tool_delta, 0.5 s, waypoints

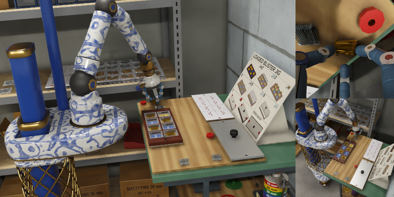R -3 731 1732, 18 97 15, -21 -11 97, 38, tips 0 -27 147, 25 15 147, -21 12 146. Base. Camera 766, -3 39 92, 100 6 0

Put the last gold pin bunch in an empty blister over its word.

R491499456502499508485t500503499i496497499m500500500 B500500500
